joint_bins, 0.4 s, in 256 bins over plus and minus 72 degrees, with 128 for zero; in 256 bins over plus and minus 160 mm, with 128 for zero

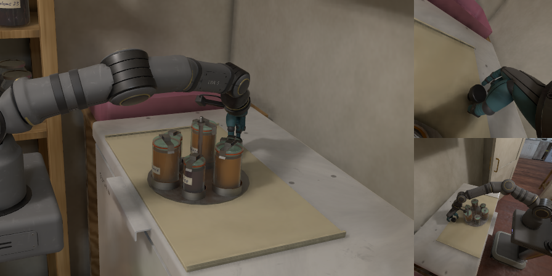R joints -164 -72 -123 58 -41 39 -24, 649 180 38, 0 0 -100, 68 73 0, 35, tips 13 7 104, 13 72 105, 6 37 62. Torso joints 554. Base. Camera 71 -927 562, 38 84 -39, 92 -39 5

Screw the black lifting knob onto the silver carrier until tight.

128 128 128 128 128 128 128 20 128 138 127 128 117 128 128 128 128 128 128 128 128
